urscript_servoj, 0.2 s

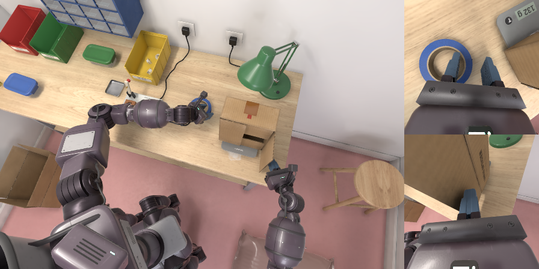R joints 65 31 -48 74 -72 39 -46, 729 43 148, 21 91 -36, 96 -27 -11, 0. L joints 21 61 -19 110 -149 61 46, 625 406 57, 68 8 -73, 12 -99 0, 45. Torso joints 226. Camera 436 -20 1090, 11 31 -95, 88 -47 -5
servoj([1.1299, 0.5421, -0.8454, 1.3000, -1.2633, 0.6821, -0.8025]) # right
rq_move(255) # right
servoj([0.3711, 1.0575, -0.3358, 1.9124, -2.6028, 1.0628, 0.8116]) # left
rq_move(133) # left
set_torso([0.226])

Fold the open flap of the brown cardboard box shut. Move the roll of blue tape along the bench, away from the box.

servoj([1.1346, 0.5502, -0.9010, 1.3883, -1.3311, 0.6106, -0.6908]) # right
servoj([0.3634, 1.0329, -0.3498, 1.8843, -2.6306, 1.0360, 0.8072]) # left
rq_move(241) # left
